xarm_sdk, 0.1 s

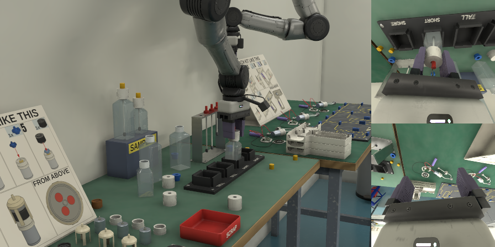R 196 -193 282, 0 0 -100, 0 -100 0, 94. L 159 234 113, 1 0 -100, 57 82 1, 33. Base. Camera 65 1759 479, 15 -96 -21, -99 -15 -2
right.set_servo_cartesian([196.4, -193.2, 281.6, 180.0, 0.0, 0.0])
right.set_gripper_position(850)
left.set_servo_cartesian([158.6, 234.0, 112.8, 179.6, 0.4, 145.0])
left.set_gripper_position(298)
base.move(0.0, 0.0, 0.0)

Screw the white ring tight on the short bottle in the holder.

right.set_servo_cartesian([196.1, -193.3, 281.6, 180.0, 0.0, 0.0])
left.set_servo_cartesian([158.7, 234.1, 112.8, 179.6, 0.3, 145.0])
left.set_gripper_position(397)
